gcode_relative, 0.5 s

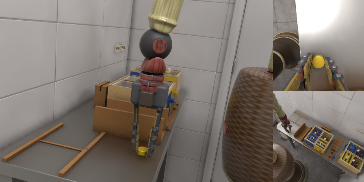R 436 129 33, 0 0 -100, 99 -11 0, 30. Base. Camera 384 802 349, 13 -96 -24, -98 -15 11

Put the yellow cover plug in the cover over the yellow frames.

G91 G1 X-1.5 Y-47.4 Z88.7 A0.0 B0.0 C0.0 S24.3
